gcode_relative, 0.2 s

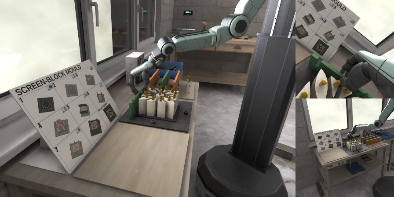R 648 -335 99, 1 1 -100, 60 -80 0, 12, tips 19 40 149, 30 72 150, 8 72 150, -14 51 67. Base. Camera 1216 416 466, -59 -71 -40, -77 63 2

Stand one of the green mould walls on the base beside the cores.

G91 G1 X-1.8 Y-0.7 Z22.9 A0.0 B0.0 C0.0 S15.3
